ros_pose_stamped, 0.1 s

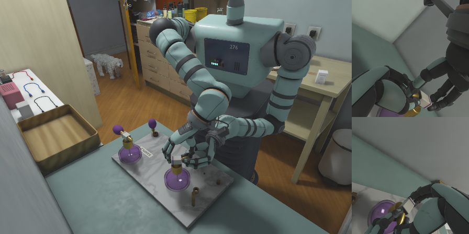R 527 74 130, 1 0 -100, 74 -68 1, 49, tips 13 12 105, 19 75 105, 6 73 105. L 520 83 124, 77 -64 -2, -63 -75 20, 2, tips 12 -33 104, 21 -50 105, 5 -45 104. Base. Camera 897 349 591, -65 -51 -57, -59 81 -4
right_pose: {position: {x: 0.5273, y: 0.0741, z: 0.1305}, orientation: {x: 0.916, y: 0.402, z: 0.002, w: 0.003}}
right_gripper: {position: 0.0492}
right_thumb: {thumb_x: 0.0128, thumb_y: 0.0125, thumb_z: 0.1047}
right_index: {index_x: 0.0194, index_y: 0.0752, index_z: 0.1051}
right_middle: {middle_x: 0.0055, middle_y: 0.0732, middle_z: 0.1051}
left_pose: {position: {x: 0.5201, y: 0.0828, z: 0.1238}, orientation: {x: 0.692, y: -0.174, z: 0.630, w: 0.306}}
left_gripper: {position: 0.0023}
left_thumb: {thumb_x: 0.0120, thumb_y: -0.0325, thumb_z: 0.1037}
left_index: {index_x: 0.0210, index_y: -0.0500, index_z: 0.1052}
left_middle: {middle_x: 0.0048, middle_y: -0.0449, middle_z: 0.1040}
base: {forward: 0.0000, left: 0.0000, turn_left: 0.000}

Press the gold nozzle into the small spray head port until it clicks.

right_pose: {position: {x: 0.5255, y: 0.0767, z: 0.1304}, orientation: {x: 0.915, y: 0.404, z: 0.001, w: 0.001}}
right_gripper: {position: 0.0230}
right_thumb: {thumb_x: 0.0158, thumb_y: 0.0405, thumb_z: 0.0977}
right_index: {index_x: 0.0184, index_y: 0.0532, index_z: 0.1031}
right_middle: {middle_x: 0.0045, middle_y: 0.0542, middle_z: 0.1011}
left_pose: {position: {x: 0.5221, y: 0.0789, z: 0.1243}, orientation: {x: 0.691, y: -0.176, z: 0.629, w: 0.308}}
left_gripper: {position: 0.0000}
left_thumb: {thumb_x: 0.0128, thumb_y: -0.0414, thumb_z: 0.1005}
left_index: {index_x: 0.0188, index_y: -0.0408, index_z: 0.1030}
left_middle: {middle_x: 0.0054, middle_y: -0.0430, middle_z: 0.1034}
base: {forward: 0.0002, left: 0.0001, turn_left: 0.000}
